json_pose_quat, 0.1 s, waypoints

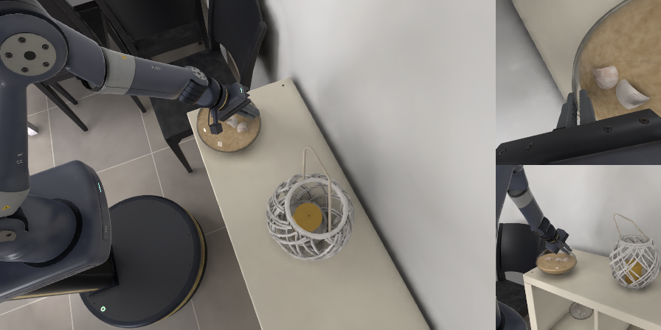R 650 143 80, 65 -13 -75, -74 15 -66, 8. Camera 511 -269 765, 9 36 -93, 93 -36 -5
{"arm": {"position": [0.650, 0.143, 0.080], "rotation": [0.224, -0.593, 0.724, -0.271], "gripper": 0.008}}

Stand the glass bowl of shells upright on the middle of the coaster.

{"arm": {"position": [0.648, 0.142, 0.082], "rotation": [0.219, -0.595, 0.727, -0.265], "gripper": 0.000}}
